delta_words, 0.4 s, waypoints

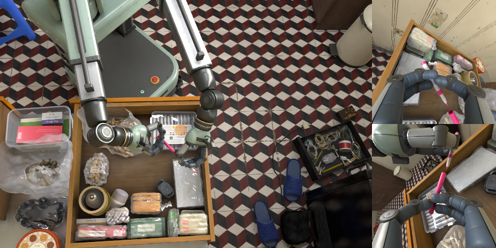R 4 1084 351, 75 64 17, -27 53 -80, 0, tips 0 -11 130, 12 3 129, -12 8 131. L 89 1086 261, -27 62 -73, -85 -52 -12, 0, tips 0 8 130, 12 -2 129, -12 -8 131. Camera 1268, 7 93 36, 100 -8 0

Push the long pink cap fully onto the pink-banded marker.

R right 4 down 4 near 10 ccw 2t500502498i500499500m500494497 L right 0t500497499i500501500m500508494
